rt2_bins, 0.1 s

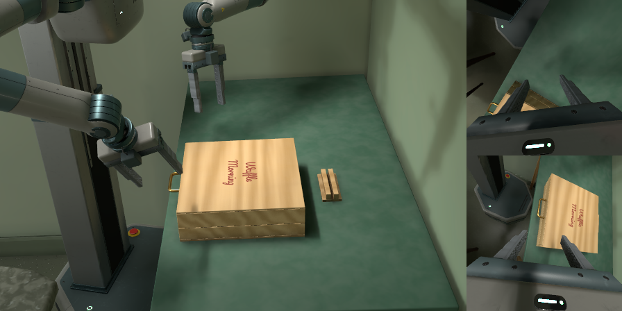R 325 -418 981, 16 52 -84, 93 22 31, 90. L 319 37 929, 10 -19 -98, 52 85 -11, 80. Base. Camera 811 -1515 1751, -23 82 -52, 97 24 -5

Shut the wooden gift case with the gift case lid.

1 128 128 128 128 128 128 77 128 128 128 128 128 128 95 128 128 128
